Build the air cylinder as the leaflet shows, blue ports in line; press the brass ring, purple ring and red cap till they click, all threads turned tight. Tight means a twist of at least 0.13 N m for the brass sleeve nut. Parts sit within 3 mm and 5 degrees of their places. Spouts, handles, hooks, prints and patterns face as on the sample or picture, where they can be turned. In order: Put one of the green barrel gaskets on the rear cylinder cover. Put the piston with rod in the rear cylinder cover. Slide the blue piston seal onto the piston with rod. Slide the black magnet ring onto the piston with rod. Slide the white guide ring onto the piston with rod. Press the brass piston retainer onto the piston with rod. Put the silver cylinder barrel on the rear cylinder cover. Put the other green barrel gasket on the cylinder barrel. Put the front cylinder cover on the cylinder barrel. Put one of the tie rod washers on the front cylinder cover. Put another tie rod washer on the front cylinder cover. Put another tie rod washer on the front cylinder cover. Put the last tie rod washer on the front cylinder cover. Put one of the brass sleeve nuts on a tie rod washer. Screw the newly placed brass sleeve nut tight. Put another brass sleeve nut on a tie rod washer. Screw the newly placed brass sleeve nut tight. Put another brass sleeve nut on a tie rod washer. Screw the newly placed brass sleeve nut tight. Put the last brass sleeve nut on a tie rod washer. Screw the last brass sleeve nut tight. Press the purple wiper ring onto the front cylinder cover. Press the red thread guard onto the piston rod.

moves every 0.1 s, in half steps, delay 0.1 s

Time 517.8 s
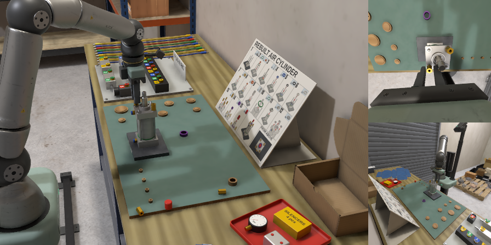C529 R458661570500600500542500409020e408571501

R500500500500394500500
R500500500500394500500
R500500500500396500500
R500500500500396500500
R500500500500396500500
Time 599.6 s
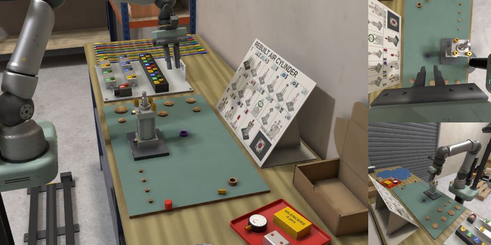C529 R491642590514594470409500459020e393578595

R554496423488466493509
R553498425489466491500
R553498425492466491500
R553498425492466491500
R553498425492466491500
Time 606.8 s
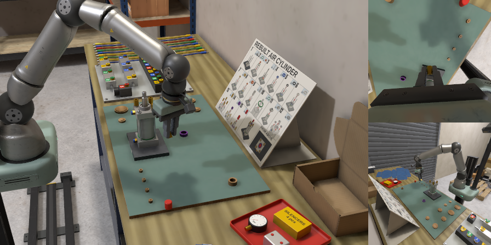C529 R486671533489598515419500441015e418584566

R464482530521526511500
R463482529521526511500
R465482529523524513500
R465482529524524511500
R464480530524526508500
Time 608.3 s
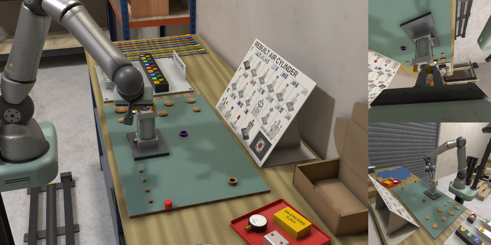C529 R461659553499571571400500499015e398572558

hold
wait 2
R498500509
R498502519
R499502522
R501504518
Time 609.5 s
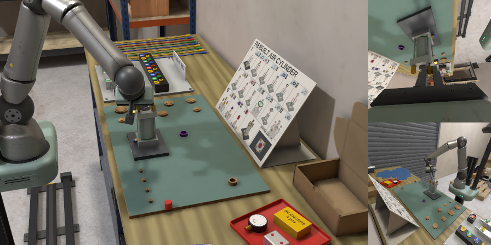C529 R461661557499571571400500499015e398572559

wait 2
R500504500
R500508500e507502508
R500510500
R499508502
hold
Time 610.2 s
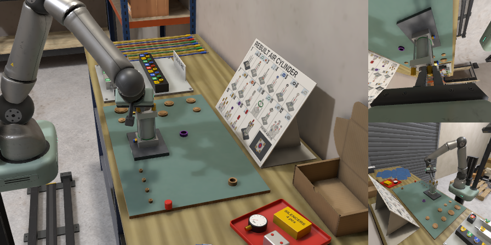C529 R461662557499571571400500499015e399572560

R500500500
hold
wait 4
R500500500500500500510
R500500500500500500505
hold
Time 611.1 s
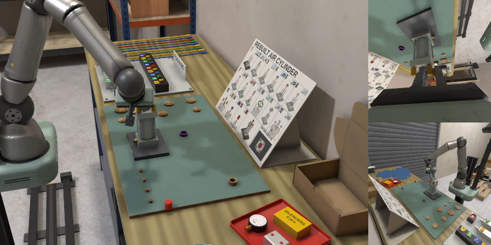C529 R461662558499571571400500499025e399572560

hold
hold
R500500500490500500500
R500500500478500499500
R500498500470500500500
R500498500464500500500
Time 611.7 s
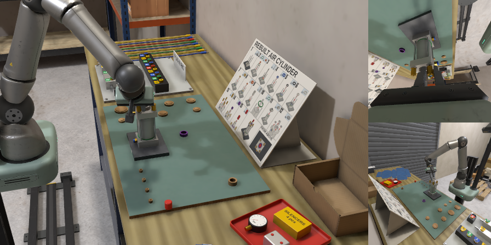C529 R461662558500576565400500499020e396571561

R500498500463500499500
R500498500463500499500
R500500500463500499500
R499500502463500499500
R499498502463500499500
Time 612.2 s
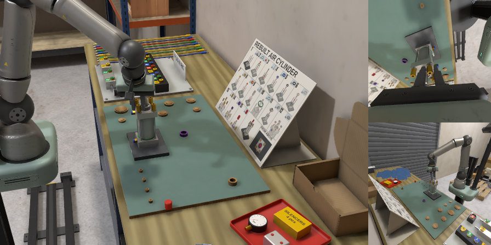C529 R461662558500594535400500499020e384568562

R502498501463500499500
R502498501467500500500
R500500500470500500500
R500500500480500500500
R500498500493500500500
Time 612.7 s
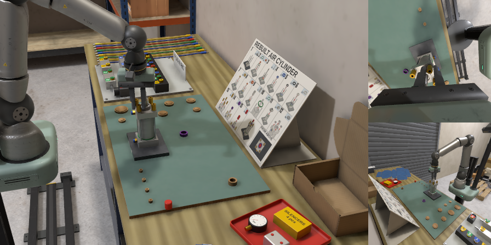C529 R461661558500600503400500499020e379566563

hold
R500500500
hold
R500502500500468500500
R500502500500424500500
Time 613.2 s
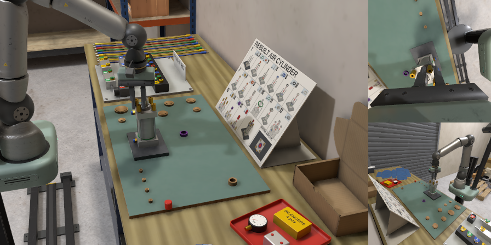C529 R462661558500600499400500496020e378566563

R500500500500400500500
R500500500500394500500
R500500500500394500500
R500500500500394500500
R500500500500392500500
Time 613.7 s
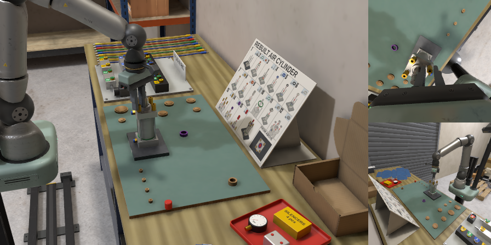C529 R461661558501600500445500416020e378566562

R500500500499394502500
R500500500499394502500
R500502500500394500500
R500500500500394500500
R500500500500394500500
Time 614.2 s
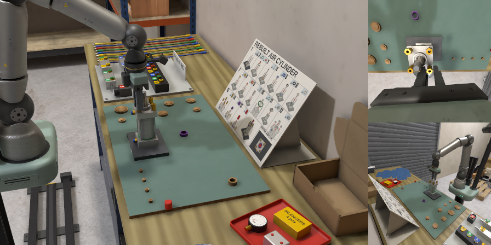C529 R461661558500600500543500410020e378566561

R500500500500394500500
R498500499500394500500
R500500500500394500500
R500500500500394500500
R500500500500394500500
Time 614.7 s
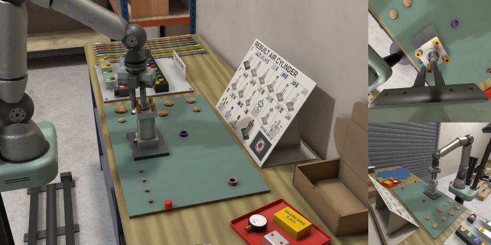C529 R461661558500600500599500489020e378566561

R500500500500394500500
R500500500500426500500
R500502500500470500500
hold
R500500500
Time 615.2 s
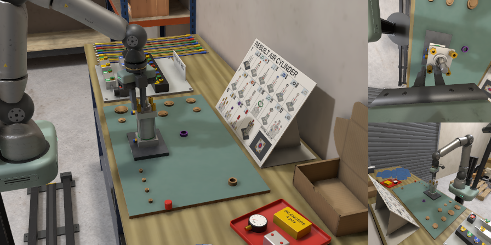C529 R461662558500600500586500551020e379566560

R500500500500500500496
hold
R500500500500500500496
hold
R500500500500502500497
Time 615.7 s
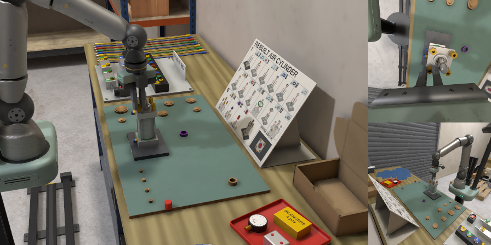C529 R461662558500600500586500551013e379566560

hold
R500500500500502500497
R500500500500530500497
R500500500500572500497
R500500500500596500497
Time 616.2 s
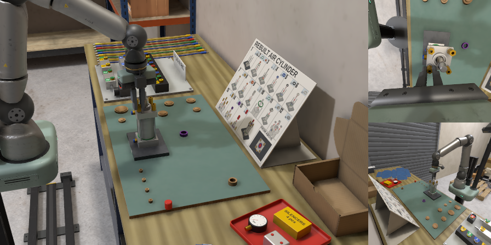C529 R461662558500600500594500535013e379566561

R500500500500600500497
R500500500500602500497
R500500500500602500497
R500500500500602500497
R500498500500602500497
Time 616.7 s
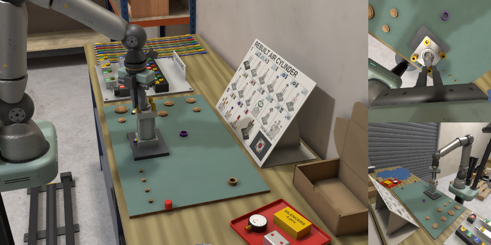C529 R461662558500600500582500443013e378566561

R500498500500600500497
R500498500500600500497
R500498500500602500497e500500510
R500498500500602500497
R500498500500602500506
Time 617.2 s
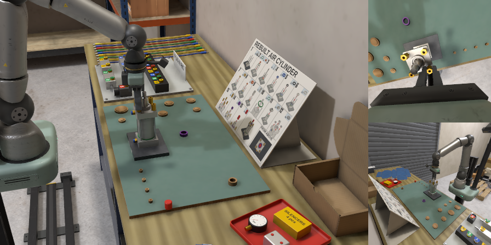C529 R461662558500600500499500400013e378566562

R500498500500602500500
R500498500500602500500
R500498500500602500500
R500498500500600500500
R500498500500600500500
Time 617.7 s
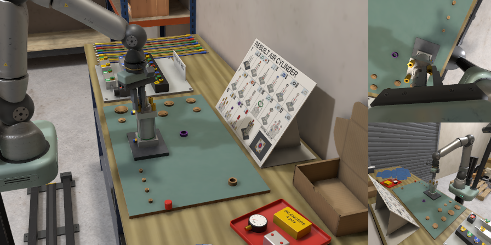C529 R461662558500600500417500445013e378566563

R500498500500602500500
R500498500500602500500
R500498500500602500500
R500498500500602500500
R500498500500602500500
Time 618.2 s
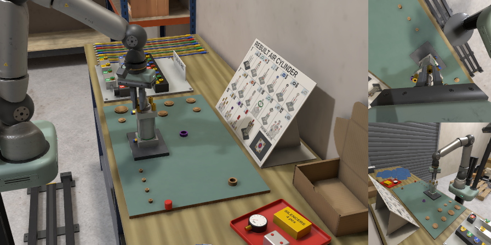C529 R461662558500600500407500538013e379567563

R500498500500600500500
R500498500500600500500
R500498500500600500500
R500498500500570500500
R500498500500530500500
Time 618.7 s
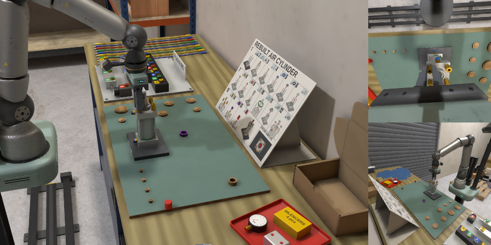C529 R461662558500600500475500597013e379567564

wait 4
R500496500
hold
hold
R500496500500500500510
R500496500500500500507
hold
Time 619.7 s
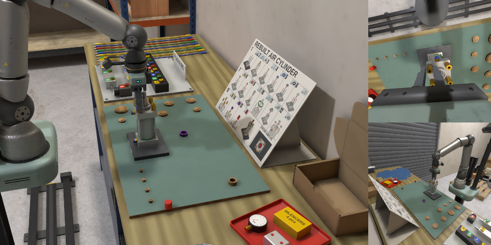C529 R462661558500600500482500598023e379567564

hold
R500500500500486500500
R498500499500446500500
R498500499500408500500
R500500500500394500500
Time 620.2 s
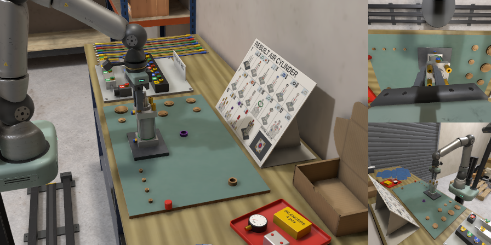C529 R461661558500600500455500590020e379567564

R500500500500394500500
R500500500500394500500
R500500500500392500500
R500500503500392500500
R500500500500394500500
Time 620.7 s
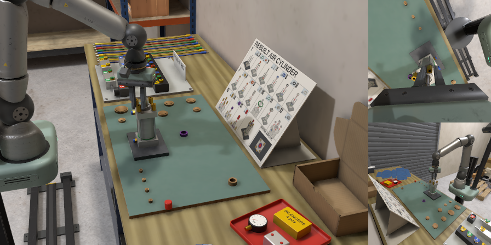C529 R461661558500600500400500508020e378566562

R500500500500394500500
R500500500500392500500
R500500500500392500500
R500500500500392500500
R500500500500392500500
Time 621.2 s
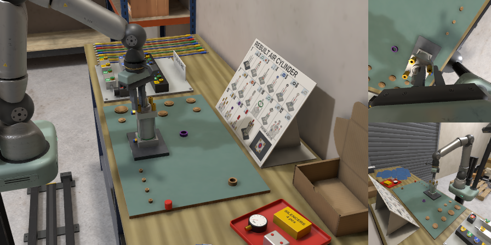C529 R461661558501600500442500419020e378566562

R500500500500392500500
R500498500500394500500
R500498500500394500500
R500500500500392500500
R500500500500392500500
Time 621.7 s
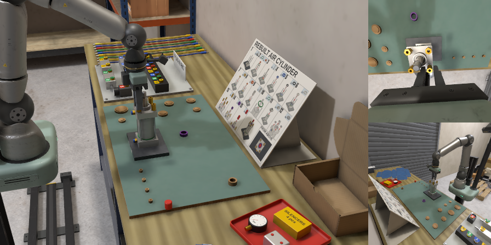C529 R461661558500600501539500408020e378566561

R500500500500394500500
R500500500498392499500
R500500500498392499500
R500500500500394500500
R500500500500394500500
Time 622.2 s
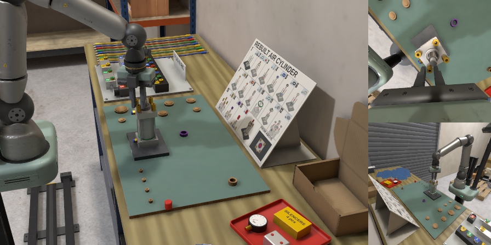C529 R461661558500600500599500487020e378566560

R500500500500392500500
R500500500500392500500
R500500500500392500500
R500500500500394500500
R500500500500408500500
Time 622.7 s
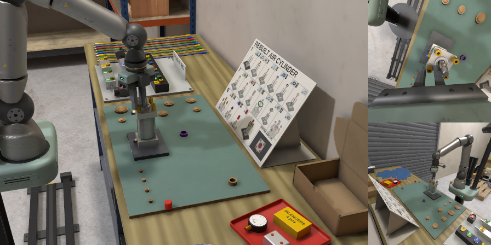C529 R461661558500600500563500578020e378566560

R500500500500448500500
R500500500500484500500
hold
R500500500500500500500
R500500500500500500496
hold
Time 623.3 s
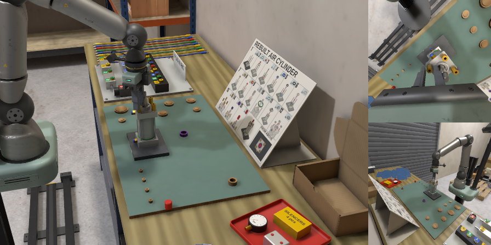C529 R461661558500600500533500594020e379566560

R500500500500500500496
hold
R500500500500500500496
hold
R500500500500514500500
R500500500500554500500
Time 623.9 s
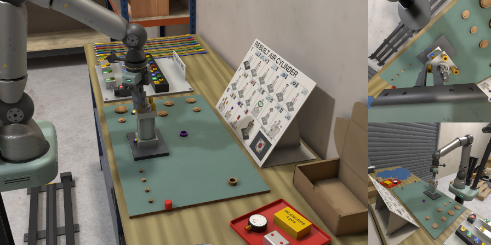C529 R461661558500600500535500594015e379566560

R500500500500592500500
R500500500500606500500
R500500500500606500500
R500500500500606500500e498500509
R500500500500608500500
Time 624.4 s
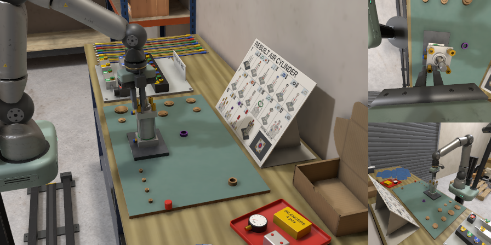C529 R461661558500600501594500533015e378566560

R500500500500606500500
R500498500500606500500
R500498500500606500500
R500498500500608500500
R500498500500608500500
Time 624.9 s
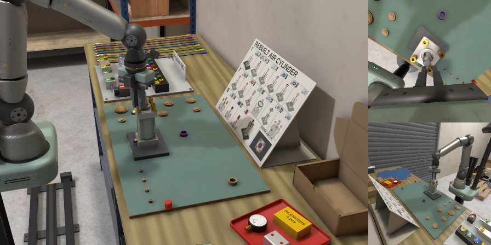C529 R461661558500600500577500437015e378566561

R500498500500606500500
R500498500500606500500
R500498500500608500500
R500498500500608500500
R500498500500606500500
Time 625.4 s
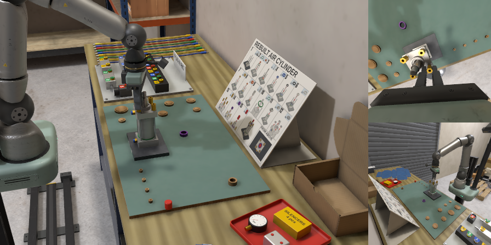C529 R461661558500600500485500401015e378566561

R500498500500606500500
R500498500500608500500
R500498500500608500500
R500498500500606500500
R500498500500606500500
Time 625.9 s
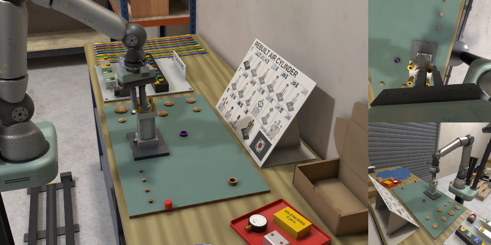C529 R461661558500600500408500461015e378566562

R500498500500608500500
R500498500500608500500
R500498500500606500500
R500498500500606500500e500500510
R500498500500608500500
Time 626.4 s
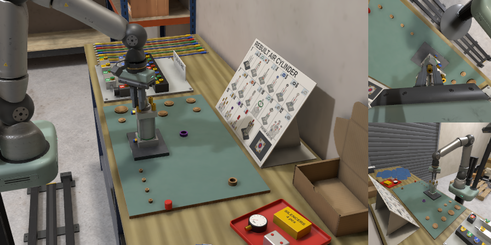C529 R461661558500600500419500558015e379566563

R500498500500608500500
R500498500500594500500
R500498500500552500500
hold
R500498500500502500500
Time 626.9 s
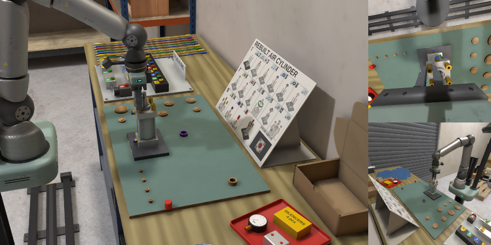C529 R461661558500600500480500598015e379567564

hold
hold
R500498500500500500510
R500498500500500500505
hold
hold
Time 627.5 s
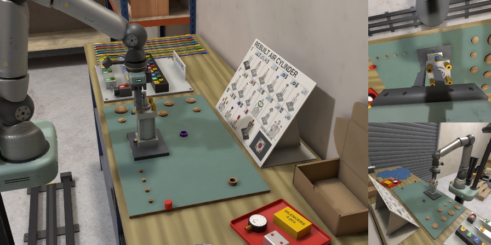C529 R461661558500600500481500598020e379567564

R500500500500486500500
R500500500500444500500
R500500500500408500500
R500500500500396500500
R498500499500394500500
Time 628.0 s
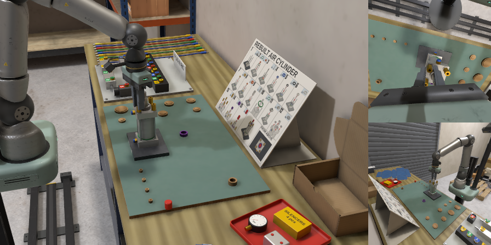C529 R461661558500600500437500577020e379566564

R500500500500392500500
R500500500500392500500
R500500500500392500500
R500500500500394500500
R500500500500394500500
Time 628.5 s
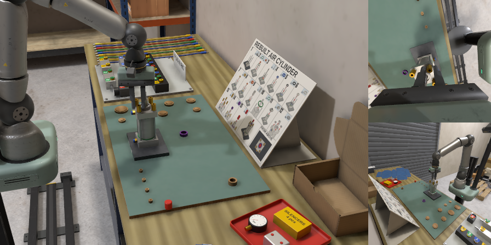C529 R461661558500600499401500486020e378566562

R500500500500392500500
R500500500500392500500
R500500500500392500500
R500500500500394500500
R500500500500394500500
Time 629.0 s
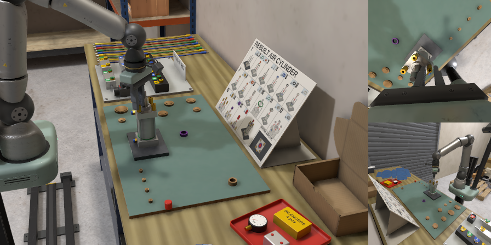C529 R461661558501600500461500408020e378566561

R500500500499392502500
R500500500499392502500
R500500500500394500500
R500500500500394500500
R500500500500392500500
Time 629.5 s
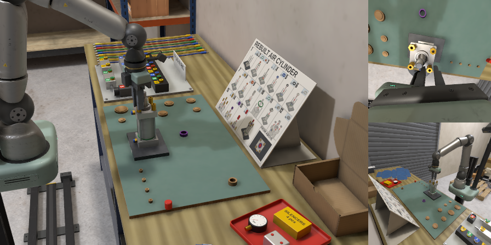C529 R461661558500600500559500419020e378566561

R500500500500392500500
R500500500500394500500
R500500500500394500500
R500500500500392500500
R500500500500392500500
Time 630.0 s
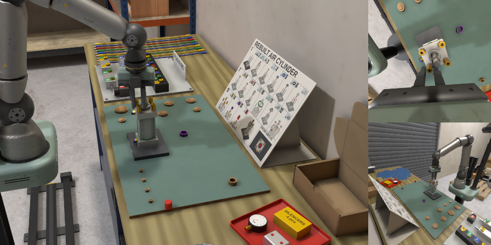C529 R461661558500600500600500508020e378566561

R500500500500392500500
R500500500500392500500
R500500500500394500500
R500500500500408500500
R500500500500448500500
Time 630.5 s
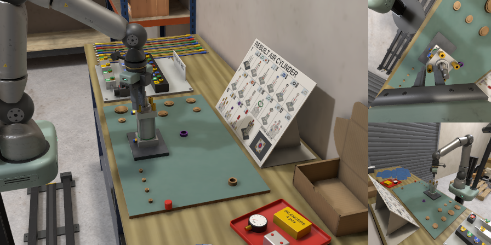C529 R461661558500600500546500589020e378566560

R500500500500484500500
hold
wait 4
R500502500
hold
hold
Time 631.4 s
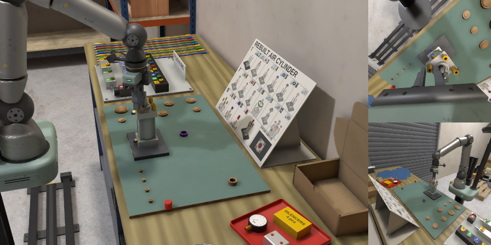C529 R461661558500600500532500595020e379566560

R500500500500500500496
hold
R500500500500500500496
hold
R500500500500500500497
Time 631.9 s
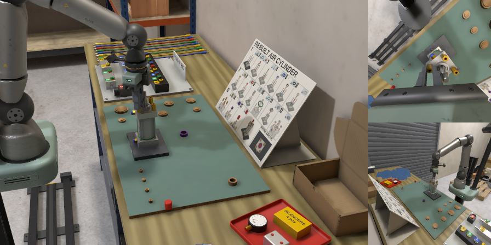C529 R461661558500600500532500595013e379566560

hold
R500500500500500500497
R500500500500532500497
R500500500500576500497
R500500500500600500497
R500500500500606500497
R500500500500608500497
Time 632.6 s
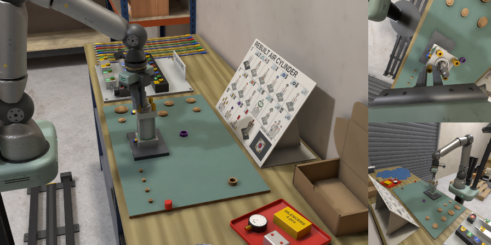C529 R461661558500600500572500569013e379566560

R500500500500608500497
R500500500500608500497
R500500500500608500497
R500500500500606500497e498500509
R500500500500606500497
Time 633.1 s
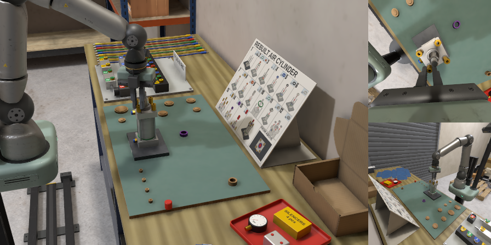C529 R461661558500600500596500474013e379566560

R500500500500608500506
R500500500500608500500
R500500500500606500500
R500500500500608500500
R500500500500608500500
